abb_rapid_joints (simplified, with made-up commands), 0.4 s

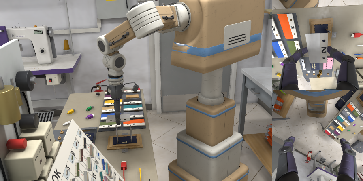R joints 149 -16 -129 51 62 106 -157, 283 30 527, 0 0 -100, 0 100 0, 126, tips 0 -74 146, 0 74 147. L joints 74 131 -103 132 -64 -9 53, 40 537 110, 1 1 -100, -82 58 0, 50, tips 0 33 146, 0 -33 146. Torso joints 612. Base. Camera -803 1058 623, 75 -55 -38, -61 -79 -6
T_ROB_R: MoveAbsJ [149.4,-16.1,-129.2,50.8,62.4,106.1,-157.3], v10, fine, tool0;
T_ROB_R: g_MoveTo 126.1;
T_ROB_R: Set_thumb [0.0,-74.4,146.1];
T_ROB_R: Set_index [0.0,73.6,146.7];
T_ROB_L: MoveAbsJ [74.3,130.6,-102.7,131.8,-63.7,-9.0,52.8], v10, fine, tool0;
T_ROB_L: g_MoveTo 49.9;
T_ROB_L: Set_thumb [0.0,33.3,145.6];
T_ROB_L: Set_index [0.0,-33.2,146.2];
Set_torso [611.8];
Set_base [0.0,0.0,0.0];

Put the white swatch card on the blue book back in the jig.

T_ROB_R: MoveAbsJ [149.2,-16.2,-129.1,50.5,62.3,106.2,-157.5], v10, fine, tool0;
T_ROB_L: MoveAbsJ [74.8,134.8,-107.6,132.1,-60.4,-10.9,47.5], v80, fine, tool0;
T_ROB_L: g_MoveTo 35.3;
T_ROB_L: Set_thumb [0.0,15.6,141.5];
T_ROB_L: Set_index [0.0,-8.6,139.2];
